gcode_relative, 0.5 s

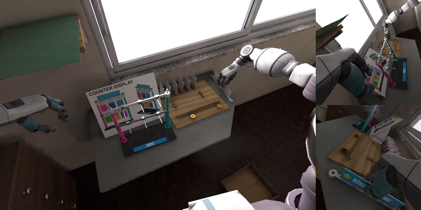R 866 -320 57, 1 5 -100, -6 100 5, 5, tips 21 44 153, 30 69 155, 6 71 155. L 508 584 419, 15 -14 -98, -69 70 -21, 24, tips 21 -35 153, 30 -80 155, 6 -80 155. Base. Camera 132 279 865, 63 -9 -77, -21 -98 -5

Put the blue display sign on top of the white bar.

T1 G91 G1 X0.3 Y0.3 Z16.9 A0.0 B0.0 C0.0 S0.0
T1 M100 (thumb) 2.6 19.1 -7.9
T1 M100 (index) -0.8 -14.3 -6.0
T1 M100 (middle) 0.9 -6.1 -3.1
T2 G91 G1 X0.0 Y0.0 Z0.0 A0.0 B0.0 C0.0 S24.7
